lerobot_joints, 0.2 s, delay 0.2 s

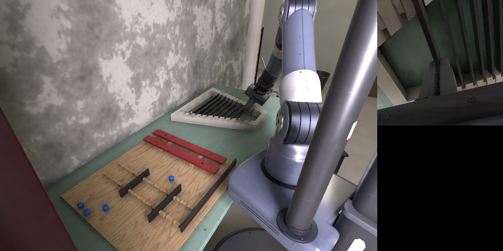R joints 45 53 85 40 34 -5, 490 -316 76, 42 9 -90, 86 29 43, 5. Torso joints 529. Base. Camera -171 535 615, 70 -49 -53, -59 -81 -3
{"j1.pos": 45.1, "j2.pos": 53.0, "j3.pos": 84.9, "j4.pos": 39.9, "j5.pos": 34.5, "j6.pos": -5.0, "grip.pos": 4, "t1.pos": 529.5, "forward.pos": 0.0, "left.pos": 0.0, "turn_left.pos": 0.0}

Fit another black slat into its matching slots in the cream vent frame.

{"j1.pos": 44.4, "j2.pos": 54.7, "j3.pos": 84.4, "j4.pos": 41.0, "j5.pos": 33.3, "j6.pos": -5.7, "grip.pos": 0, "t1.pos": 529.5, "forward.pos": 0.0, "left.pos": 0.0, "turn_left.pos": 0.0}
